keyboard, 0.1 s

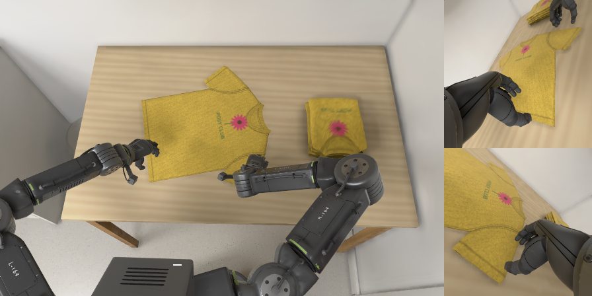R 55 1101 406, 0 100 0, 34 0 94, 45, tips 12 11 104, 18 68 105, 3 68 105, -10 69 102, -23 70 91. L -269 1035 423, 0 100 0, -62 -1 -78, 45, tips 13 -11 104, 18 -68 105, 3 -69 105, -10 -68 102, -23 -70 91. Base. Camera 1952, -3 91 41, 100 4 0

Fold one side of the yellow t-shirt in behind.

R> f3 L> d3 f11 e3
